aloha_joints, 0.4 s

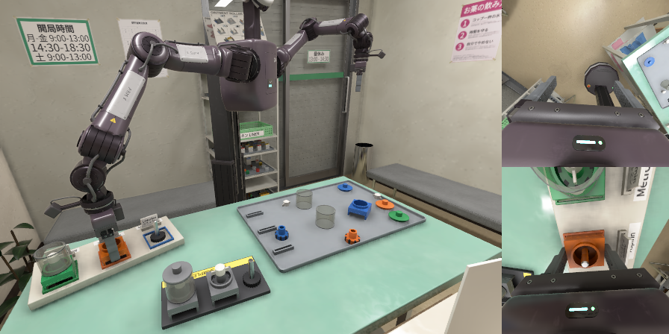R joints 73 121 -140 64 -31 31 -11, -86 -724 50, 0 0 -100, -85 52 0, 68. L joints 144 42 -137 99 -80 36 134, 483 284 376, 0 0 -100, 0 -100 0, 110. Torso joints 847. Base. Camera 465 -1060 452, -37 86 -35, 93 38 -5
[2.518, 0.737, -2.386, 1.732, -1.388, 0.625, 2.342, 1.00, 1.282, 2.106, -2.436, 1.120, -0.533, 0.545, -0.191, 0.62, 0.847, 0.000, 0.000, 0.000]

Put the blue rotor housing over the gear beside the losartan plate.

[2.518, 0.737, -2.386, 1.733, -1.388, 0.625, 2.342, 1.00, 1.251, 2.115, -2.404, 1.133, -0.542, 0.550, -0.193, 0.71, 0.847, 0.000, 0.000, 0.000]
